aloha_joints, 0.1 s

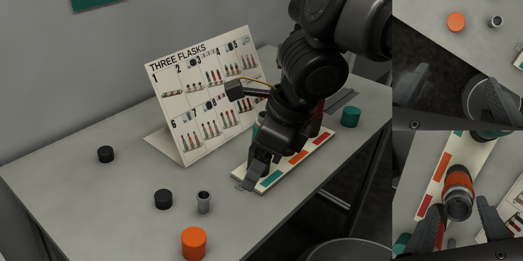R joints 112 2 -106 121 -65 11 -69, 378 -18 208, 0 2 -100, 99 14 0, 48. L joints 131 62 -121 132 -73 5 -35, 442 376 272, 26 -6 -96, -21 -98 0, 74. Torso joints 759. Base. Camera 434 860 687, 19 -79 -58, -97 -23 0
[2.294, 1.085, -2.118, 2.296, -1.280, 0.094, -0.610, 0.67, 1.953, 0.027, -1.844, 2.112, -1.133, 0.190, -1.200, 0.44, 0.759, 0.000, 0.000, 0.000]

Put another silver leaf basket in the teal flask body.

[2.195, 0.991, -2.122, 2.238, -1.230, 0.061, -0.583, 0.48, 1.996, 0.104, -1.825, 2.153, -1.143, 0.235, -1.228, 0.44, 0.759, 0.000, 0.000, 0.000]
